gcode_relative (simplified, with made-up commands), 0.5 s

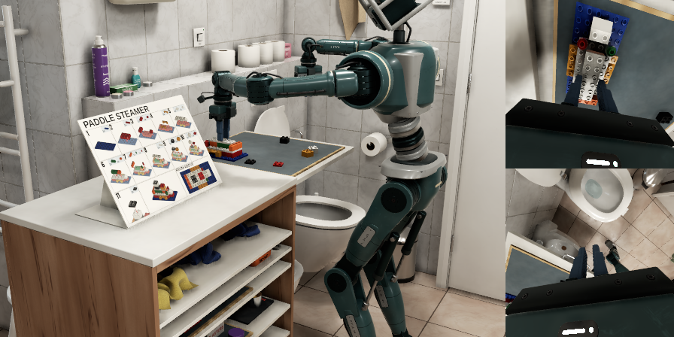R 548 -296 1034, -1 -1 -100, -62 -79 1, 12. L 572 261 957, 0 0 -100, 7 -100 0, 29. Base. Camera -767 1927 1506, 56 -77 -30, -81 -59 0

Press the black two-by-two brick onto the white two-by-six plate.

T2 G91 G1 X-26.1 Y-89.5 Z22.5 A0.0 B0.0 C27.5 S28.8
